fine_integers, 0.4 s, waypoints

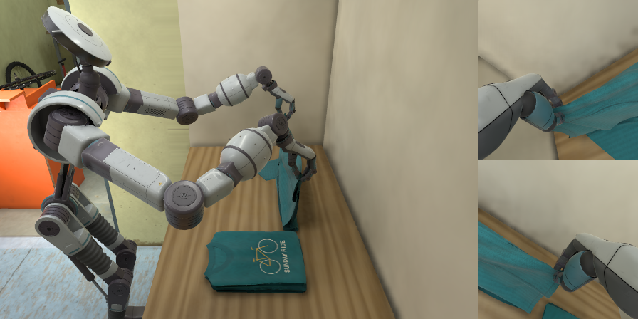R 862 -196 248, 0 -1 -100, 99 -14 0, 0, tips 22 52 151, 28 71 154, 6 68 153. L 946 402 248, -1 0 -100, -99 14 1, 0, tips 25 -50 152, 33 -71 155, 6 -70 154. Base. Camera 472 -1373 994, 11 87 -48, 99 -13 -1
86223,-19567,24846,23701,20544,-130,0,2167,5216,15086,2822,7127,15395,589,6772,15309,94553,40248,24778,20607,-23629,-132,0,2492,-5036,15191,3266,-7062,15473,572,-6978,15389,0,0,0

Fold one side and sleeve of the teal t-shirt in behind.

88002,-19744,25762,23648,20654,-74,0,2437,7443,14119,2888,5259,14637,636,6112,15009,96312,40019,25606,20615,-23621,-93,9,2523,-7505,14152,2950,-4990,14576,653,-6092,14955,-92,24,-1
